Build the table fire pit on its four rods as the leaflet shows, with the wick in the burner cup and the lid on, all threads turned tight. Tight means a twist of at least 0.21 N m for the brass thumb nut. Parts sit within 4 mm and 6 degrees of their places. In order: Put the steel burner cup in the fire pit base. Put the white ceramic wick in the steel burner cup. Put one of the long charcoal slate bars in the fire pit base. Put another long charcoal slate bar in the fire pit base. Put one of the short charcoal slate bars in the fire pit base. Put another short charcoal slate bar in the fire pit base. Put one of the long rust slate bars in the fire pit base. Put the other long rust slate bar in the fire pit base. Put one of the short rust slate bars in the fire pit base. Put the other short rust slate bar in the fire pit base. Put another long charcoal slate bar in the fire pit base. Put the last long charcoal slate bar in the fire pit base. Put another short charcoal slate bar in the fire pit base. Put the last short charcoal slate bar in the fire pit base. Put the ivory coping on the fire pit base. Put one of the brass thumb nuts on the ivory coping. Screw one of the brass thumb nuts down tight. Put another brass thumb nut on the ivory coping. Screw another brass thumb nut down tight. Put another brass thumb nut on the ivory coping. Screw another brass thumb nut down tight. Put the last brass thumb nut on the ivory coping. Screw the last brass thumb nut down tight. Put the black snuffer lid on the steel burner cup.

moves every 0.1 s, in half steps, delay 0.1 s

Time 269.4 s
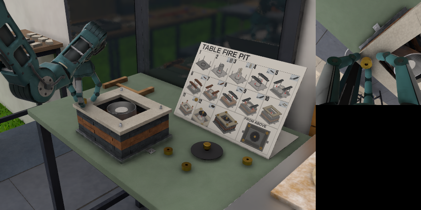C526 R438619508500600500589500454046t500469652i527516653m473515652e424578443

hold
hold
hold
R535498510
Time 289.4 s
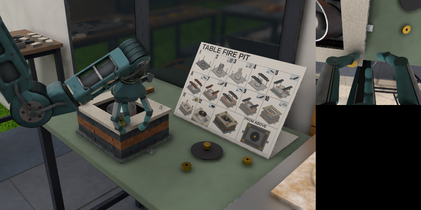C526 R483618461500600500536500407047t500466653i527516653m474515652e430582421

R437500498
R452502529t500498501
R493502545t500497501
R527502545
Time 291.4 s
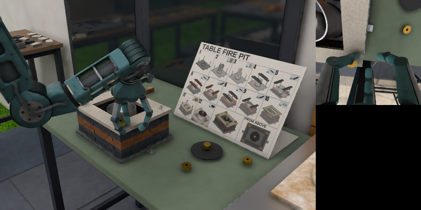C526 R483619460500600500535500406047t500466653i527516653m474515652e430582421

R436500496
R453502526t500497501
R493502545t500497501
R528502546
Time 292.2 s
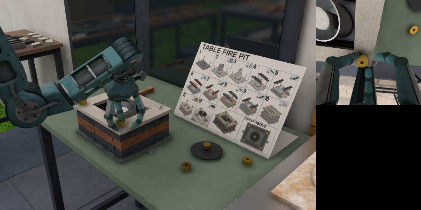C526 R479618466500600500536500407047t500466653i527516653m474515652e429582423

R462498509
hold
hold
hold
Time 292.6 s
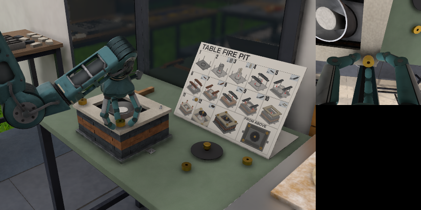C526 R474618468500600500535500406045t500469652i527516653m474515652e425582422

hold
hold
R529500482
R555500463
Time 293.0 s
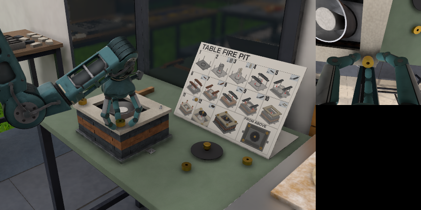C526 R475619468500600500535500406045t500469652i527516653m474515652e425582422

R547500449
R516502446
R476502452
R445500466t500504499
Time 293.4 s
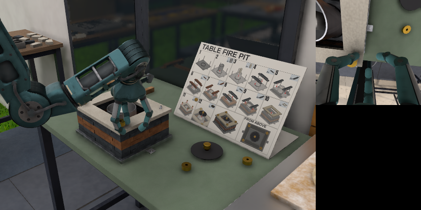C526 R482619461500600501535500406048t500466653i527516653m474515652e430582421

R435500497
R449500528t500497501
R489500547
R526502547t500498501
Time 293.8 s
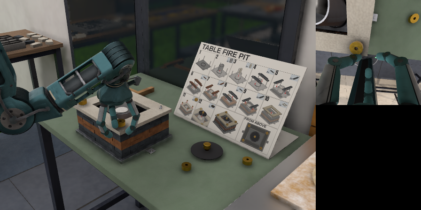C526 R472618458500600500535500406044t500471652i527516653m474515652e421584418

R554502528
R569500501t500501500
R550502471
R514500451t500507498
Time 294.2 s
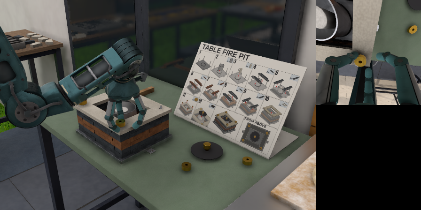C526 R478619464500600500536500407050t500463654i527516653m474515652e429582422

R471500452t500505498
R443498467t500505499
R437500498t500501500
R454502528
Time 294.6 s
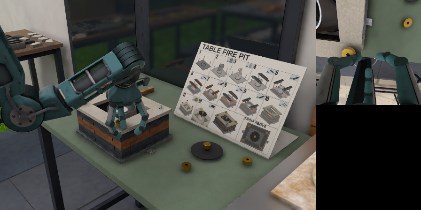C526 R478619455500600501535500406043t500473651i527516653m474515652e425583419

R493502545t500497501
R529502548
R551500538
R556500527
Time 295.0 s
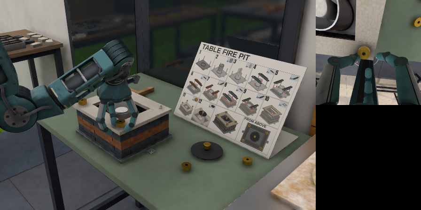C526 R473619463499600500536500407046t500468653i527516653m474515652e424583420

R514502517
R469500514t500502499
R462498509
hold
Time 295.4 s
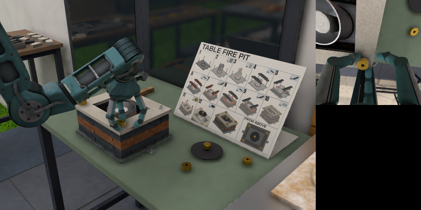C526 R477619468500600500536500407045t500469653i527516653m474515652e427582423

Ri498499499
hold
hold
hold
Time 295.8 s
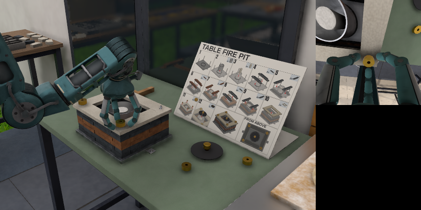C526 R474619468500600500535500406045t500469652i527516652m474515652e425583422

R499500498
hold
hold
R500502500
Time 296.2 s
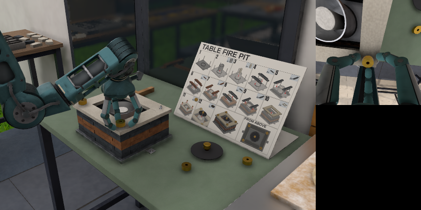C526 R474619468500600500535500406045t500469652i527515652m474515652e425582422

hold
hold
R533498485
R561496469
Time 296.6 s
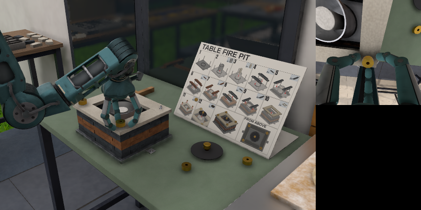C526 R474619468500600500535500406045t500469652i527515652m474515652e425583422

R552496453
R515500444
R470500450
R441500466
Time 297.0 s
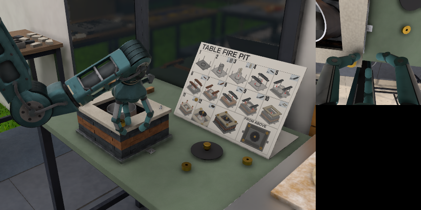C526 R483619459500600500535500406045t500469652i527515652m474515652e430582421

R431500499
R447502531t500497501
R491500550
R532502551
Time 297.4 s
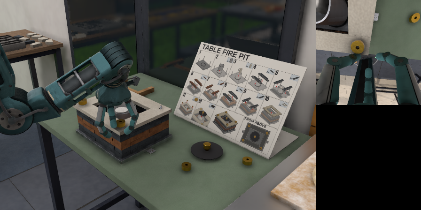C526 R471619458500600500535500406045t500469652i527515652m474515652e421584418

R562500530
R573498504
R552500470t500505499
R514500447t500505499
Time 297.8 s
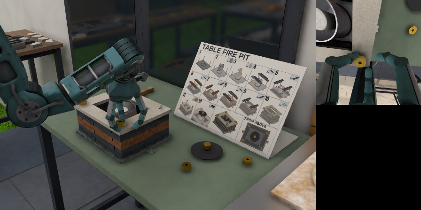C526 R480619465500600500536500407048t500465653i527515652m474515652e430581423

R468500449t500501500
R439498467
R434500500
R451502531
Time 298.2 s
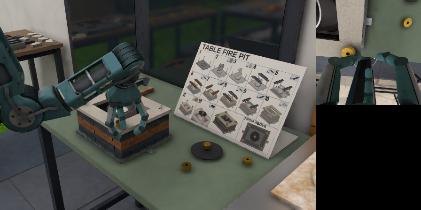C526 R480619456500600501535500406043t500472652i527515652m474515652e424583419

R493502549
R532500551
R560500531
R576498506
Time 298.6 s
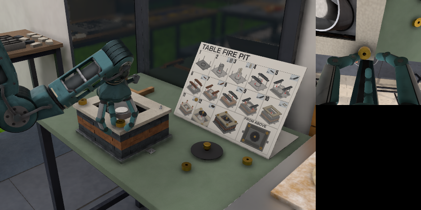C526 R472619463499600499536500407044t500470652i527515652m474515652e423583420

R560500472
R520502448t500506498
R472500449t500503499
R438496466t500501500
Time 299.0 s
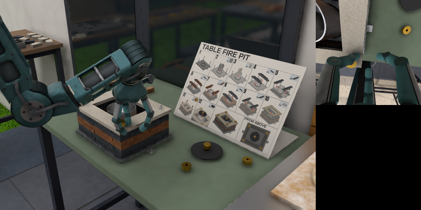C526 R483619460499600500536500407045t500468653i527515652m474515652e430582421

R428498498t500498501
R448500531
R494502551
R533502553
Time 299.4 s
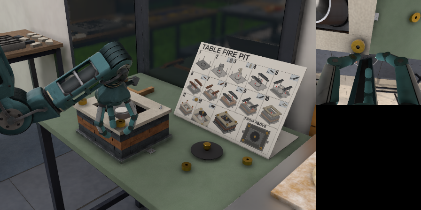C526 R471619458500600500535500407045t500469653i527515652m474515652e420584418

R552500538
R553498521502500499500i498499500m502499500
R511500512500490500500i493496500m507496500
R468500513500478500500i490494500m510494500
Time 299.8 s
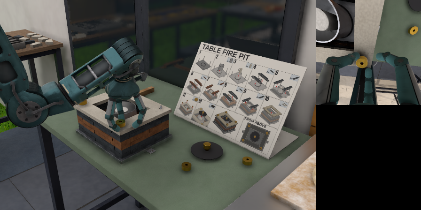C526 R479619466500600500536500407046t500467653i526515652m474515652e429582423

R462500509500474500500i490494500m510494500
R481500506502478499500t500507498i496498498m504498498
R496500502500488500500t500519494i486492492m515492491
R501500502500502500500t500528488i473484481m526485481
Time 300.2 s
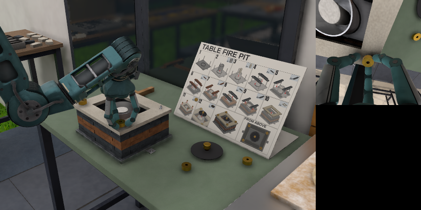C526 R474619468500600500548500412032t500468653i518511653m483510653e428582423

R501500502500544500500t500528485i466480473m532481474
R499498503500588500500
R499498503500612500500t500525486i469482475
R499498503502616499500i469482476
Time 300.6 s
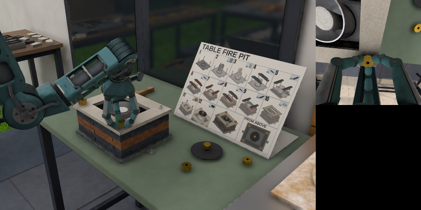C526 R474619467499600499524499403021t500479650i516509650m485508650e424583421

R502498504501618497500
R502498504501610497500m530483476
R505496504501574497500
hold
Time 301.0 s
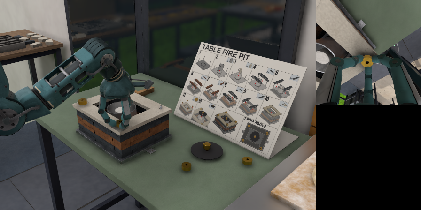C526 R474619467499600499448499414021t500477650i515509650m486508650e414584417

hold
hold
Rt500514494i484490491m516490490
Rt500499500i499500500m501500500
Ri501500500m499500500
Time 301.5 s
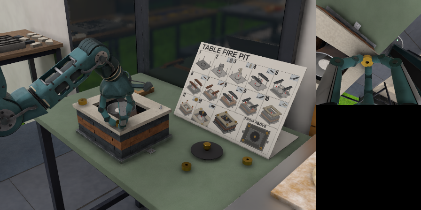C526 R473619468500600500439500421022t500477651i516509650m486508650e413585417

Rt500498500m499500500
Rt500498500i501500499m500500499
Rt500498500
Rt500499500
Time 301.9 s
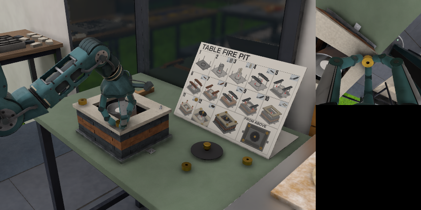C526 R474619468500600500437500422027t500475651i518510651m482510651e414584417

Rt500501500
Rt500502500m502499498
Rt500502500m503498498
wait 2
R500478500
R506456499500502500500m504498499
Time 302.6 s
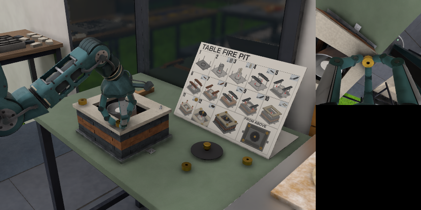C526 R474619468500600500437500423028t500476651i518511650m482511650e414584417

R539452497500504500500
R573466492501506502500t500497500i505503501m494503501
R601484484501508502500t500493501i508505501m489506502
R610502476498508501500i508505502m489506503
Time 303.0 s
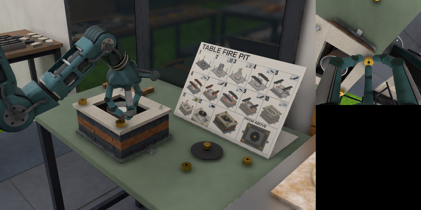C526 R482611467500600500435501424027t500475651i519511650m484509650e421583422

R612516471497508499500t500495501m493504502
R606524465499508498500i503502501m496502501
R601536459501508497500
R592548456502508499500
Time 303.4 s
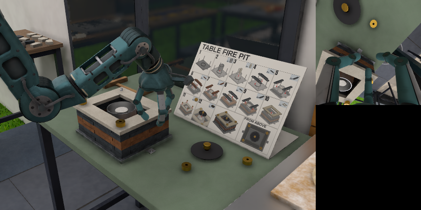C526 R502612463499600500431499428045t500469652i527515652m474515652e436579425

R578568460500508500500
R563584466499506498500
R538584477
R517568489
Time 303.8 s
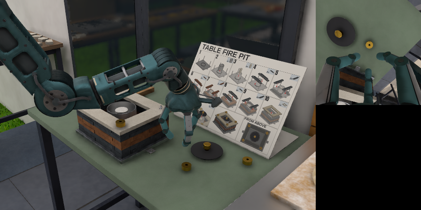C526 R520624454498600500427499432047t500468652i528516652m472516652e446575424

R503540496
R498514501
R498502501
hold
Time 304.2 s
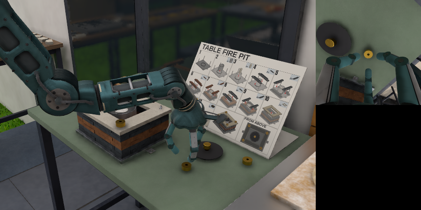C526 R523635452500600500427500432047t500468652i528516652m472516652e447575423

hold
hold
R498500501
hold
R498500501
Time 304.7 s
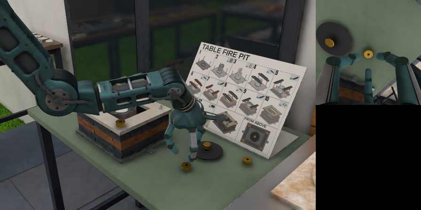C526 R523635452500600500427500432047t500468652i528516652m472516652e447575423

hold
hold
R500522500
R500544500
R500550500
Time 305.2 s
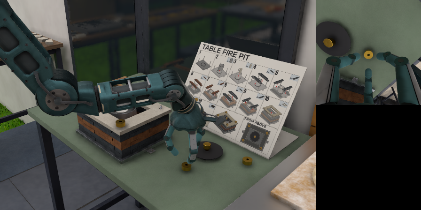C526 R523637452500600500427500432047t500468652i528516652m472516652e447575423

R502540499502500499500t500502500i498499500m502499500
R500532500t500507500i493496500m507496500
R500524500t500511500i490494500m510494500
R500514500t500511500i490494500m510494500
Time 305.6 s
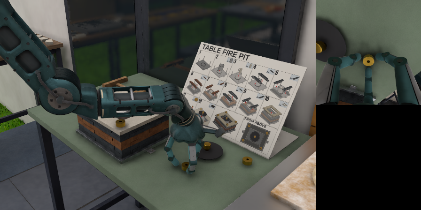C526 R523647452500600500427500432039t500473652i524514653m476514653e448574423

Rt500505501i496498500m504498500
Rt500503499i494496497m506496497
Rt500509494i485492491m515491491
Rt500516491i478487486m522487486
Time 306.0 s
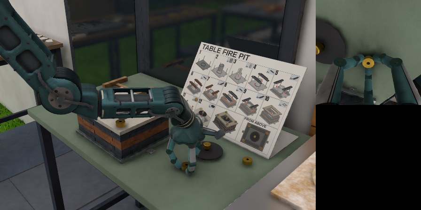C526 R523648452500600500427500432025t500479652i518510652m482510652e448574423

Rt500517491
Rt500516492
hold
Ri480488488
hold
R500496500
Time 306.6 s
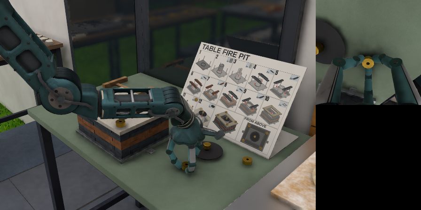C526 R523648452500600500427500432023t500480651i517510651m483510651e448574423

R500478500
R498456501
R493428508500496500500
R485408518500490500500
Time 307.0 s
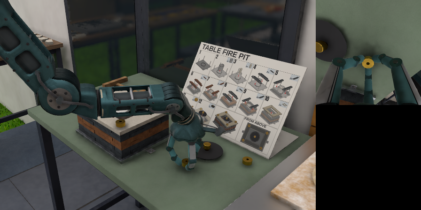C526 R523644452500600501427500432023t500480651i517510651m483510651e447575423

R471406534500480500500
R459416550498472501500
R446430564498464501500
R438442570501458502500
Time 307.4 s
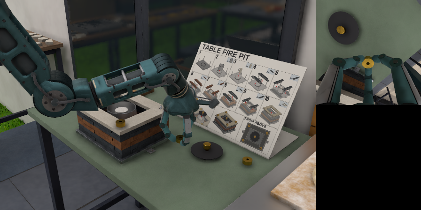C526 R518625458501600500436501423023t500480651i517510651m483510651e444576425

R431452574501454502500i481487488m519487488
R430460577501450502500i481487488m519487488
R430468581500448500500i481487488m519487488
R434474584500448500500i481487488m519487488
